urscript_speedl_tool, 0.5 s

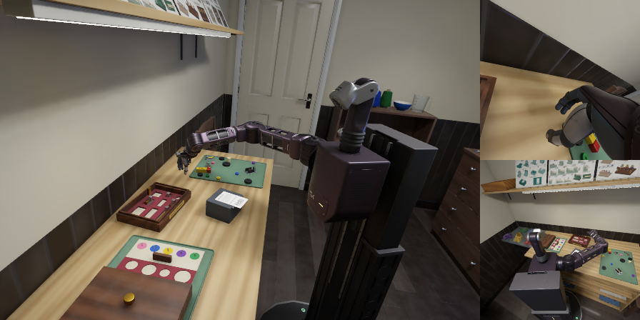R -220 593 1164, -1 100 1, -56 -1 83, 36, tips 13 17 104, 20 65 105, 5 65 105, -8 33 55, -18 33 49. Base. Camera 669, 3 41 91, 100 -8 0

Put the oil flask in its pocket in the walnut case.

speedl(in_tool([-0.184, 0.099, 0.003, 0.00, -0.01, 0.72]), a=5)
rq_move(141)
set_thumb([0.000, 0.000, 0.000])
set_index([-0.001, -0.006, -0.001])
set_middle([0.000, -0.002, -0.001])
set_ring([0.000, 0.002, -0.001])
set_little([0.000, 0.000, 0.001])
set_base([0.000, 0.000, 0.000])
